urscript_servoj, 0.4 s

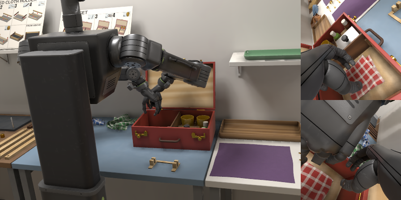R joints 56 38 -69 82 96 -63 -60, 514 -118 947, 0 0 -100, -3 100 0, 27, tips 13 20 104, 20 59 105, 5 59 105, -9 34 55, -18 32 50. L joints 64 8 -87 86 69 -60 -11, 427 -125 948, 0 17 -99, -4 98 17, 36, tips 13 -15 104, 20 -64 105, 5 -64 105, -8 -34 56, -18 -33 50. Torso joints 840. Base. Camera -985 -623 1468, 90 32 -29, 30 -95 -8
servoj([0.9741, 0.6706, -1.2059, 1.4378, 1.6725, -1.1077, -1.0512]) # right
rq_move(171) # right
set_thumb([0.013, 0.020, 0.104]) # right
set_index([0.020, 0.059, 0.105]) # right
set_middle([0.005, 0.059, 0.105]) # right
set_ring([-0.009, 0.034, 0.055]) # right
set_little([-0.018, 0.032, 0.050]) # right
servoj([1.1143, 0.1320, -1.5213, 1.4954, 1.2038, -1.0539, -0.1964]) # left
rq_move(140) # left
set_thumb([0.013, -0.015, 0.104]) # left
set_index([0.020, -0.064, 0.105]) # left
set_middle([0.005, -0.064, 0.105]) # left
set_ring([-0.008, -0.034, 0.056]) # left
set_little([-0.018, -0.033, 0.050]) # left
set_torso([0.840])
set_base([0.000, 0.000, 0.0000])

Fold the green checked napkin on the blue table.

servoj([0.9740, 0.6706, -1.2063, 1.4388, 1.6717, -1.1073, -1.0500]) # right
rq_move(170) # right
set_thumb([0.013, 0.019, 0.104]) # right
set_ring([-0.009, 0.034, 0.056]) # right
set_little([-0.017, 0.032, 0.049]) # right
servoj([1.0320, 0.4370, -1.4862, 1.8040, 1.0561, -0.9616, -0.0055]) # left
rq_move(110) # left
set_thumb([0.013, -0.010, 0.104]) # left
set_index([0.020, -0.069, 0.105]) # left
set_middle([0.005, -0.068, 0.105]) # left
set_base([0.000, 0.000, -0.0002])
